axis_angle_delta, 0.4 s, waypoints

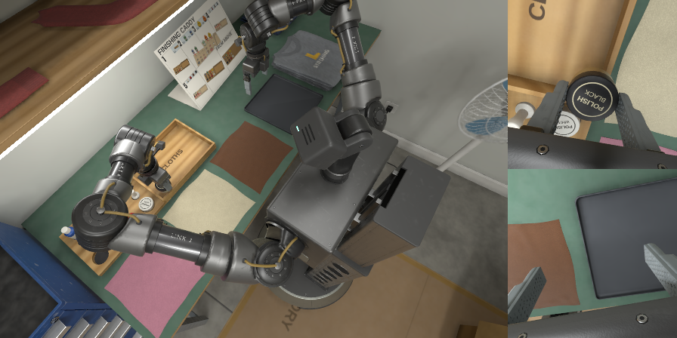R 502 -260 190, 0 0 -100, 10 -100 0, 110. L 554 252 90, 0 0 -100, -100 -5 0, 53. Base. Camera 28 350 958, 30 -34 -89, -80 -59 -4

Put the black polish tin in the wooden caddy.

right position: 0.0 0.0 0.0; rotation: -1.00 0.01 -0.02 0.1
left position: 0.0 15.9 -0.1; rotation: 0.00 -0.02 1.00 16.9; gripper: 4.7
base: 0.0 0.0 0.0
